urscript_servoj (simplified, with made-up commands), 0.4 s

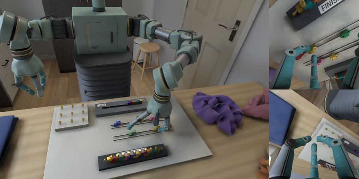R joints 103 57 -82 116 -123 131 104, 417 -286 165, 0 0 -100, 1 100 0, 18, tips 0 -17 146, 14 9 146, -14 9 146. L joints 96 25 -99 77 -116 103 -72, 584 148 49, 0 0 -100, -2 -100 0, 86, tips 0 111 126, 18 -10 147, -18 -10 147. Torso joints 250. Base. Camera 987 -84 584, -75 24 -62, 26 96 6
right: servoj([1.7964, 0.9919, -1.4281, 2.0220, -2.1386, 2.2784, 1.8227])
right: rq_move(223)
right: set_thumb([0.000, -0.017, 0.146])
right: set_index([0.014, 0.009, 0.146])
right: set_middle([-0.014, 0.009, 0.146])
left: servoj([1.6780, 0.4393, -1.7257, 1.3422, -2.0165, 1.7947, -1.2598])
left: rq_move(101)
left: set_thumb([0.000, 0.111, 0.126])
left: set_index([0.018, -0.010, 0.147])
left: set_middle([-0.018, -0.010, 0.147])
set_torso([0.250])
set_base([0.000, 0.000, 0.0000])

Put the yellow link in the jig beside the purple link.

right: rq_move(222)
right: set_thumb([0.000, -0.018, 0.146])
right: set_index([0.015, 0.009, 0.146])
right: set_middle([-0.015, 0.009, 0.146])
left: servoj([1.6552, 0.4464, -1.7214, 1.3463, -2.0215, 1.7725, -1.2420])
left: set_thumb([0.000, 0.113, 0.125])
set_base([0.000, 0.000, 0.0002])
